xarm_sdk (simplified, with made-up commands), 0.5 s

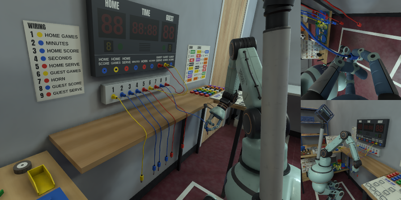R 260 -248 776, 23 57 -79, -28 -73 -62, 21, tips 0 28 100, 13 4 146, -13 4 146. Base. Camera -92 719 1262, 62 -72 -32, -74 -67 5
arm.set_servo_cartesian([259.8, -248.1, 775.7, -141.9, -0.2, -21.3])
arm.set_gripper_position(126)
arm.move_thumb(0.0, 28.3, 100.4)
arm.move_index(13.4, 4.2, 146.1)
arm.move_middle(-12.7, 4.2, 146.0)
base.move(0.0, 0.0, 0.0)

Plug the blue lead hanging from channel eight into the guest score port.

arm.set_servo_cartesian([286.3, -289.6, 911.5, -172.8, -0.5, -12.0])
arm.set_gripper_position(39)
arm.move_index(2.1, 2.9, 141.6)
arm.move_middle(-1.2, 2.6, 141.2)
base.move(0.1, 0.0, 0.0)
